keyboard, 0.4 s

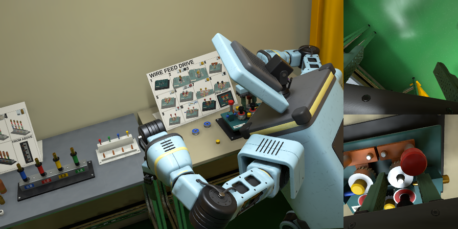R 231 1032 1577, 0 100 -1, 94 0 35, 43. L -152 869 925, 0 100 0, -53 0 -85, 110. Base. Camera 1118, -8 54 83, 99 14 0

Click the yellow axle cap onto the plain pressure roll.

R> a7 r55 s6
